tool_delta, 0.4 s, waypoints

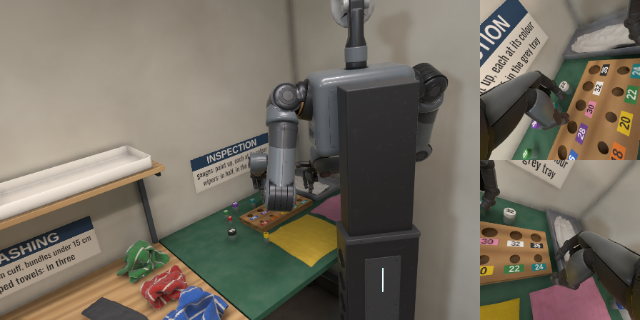R 222 675 1389, -6 100 0, -5 0 100, 15, tips 17 24 123, 25 68 125, 6 44 75, -13 40 67. L 17 675 1385, -3 100 1, 3 1 -100, 15, tips 16 -24 123, 25 -68 125, 6 -44 75, -13 -41 67. Base. Camera 770, -4 34 94, 99 13 0

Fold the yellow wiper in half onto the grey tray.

R534431506502495456499t500500500i500500500m500499501r500500500 L500653503498502453499t500500500i500500499m500500500r500500499 B500500500
